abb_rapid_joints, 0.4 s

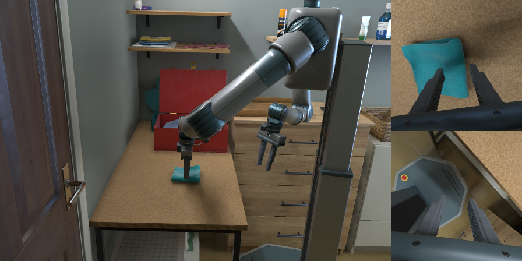R joints -11 18 -67 129 -9 -101 15, 171 -14 869, 14 8 -99, 76 -64 6, 44. L joints 49 29 -90 93 54 -61 -99, 512 82 831, 5 -20 -98, -20 96 -20, 51. Torso joints 945. Base. Camera 167 1453 1548, 21 -92 -34, -97 -23 2
T_ROB_R: MoveAbsJ [-10.7,17.6,-67.1,128.9,-9.2,-100.8,15.5], vmax, fine, tool0;
T_ROB_R: g_MoveTo 44.2;
T_ROB_L: MoveAbsJ [49.1,29.3,-90.4,92.8,53.7,-61.0,-99.3], vmax, fine, tool0;
T_ROB_L: g_MoveTo 51.1;
Set_torso [944.9];
Set_base [0.0,0.0,0.0];

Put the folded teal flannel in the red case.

T_ROB_L: MoveAbsJ [47.6,28.0,-90.8,89.2,53.1,-58.8,-100.8], vmax, fine, tool0;
